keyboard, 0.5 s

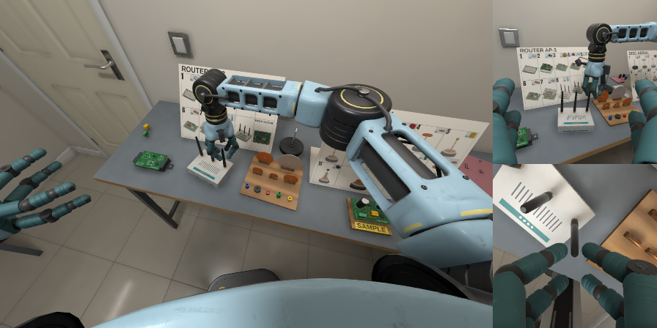R -76 458 373, 3 100 -8, 96 0 29, 13, tips 18 -14 131, 19 15 131, -19 14 131, -19 -14 131. L -339 276 168, 60 7 80, 80 -7 -59, 112, tips 19 66 131, 19 -66 131, -19 -66 131, -19 66 131. Base. Camera 1456, 0 81 58, 100 0 0

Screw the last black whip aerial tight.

R> d8 w16 q60
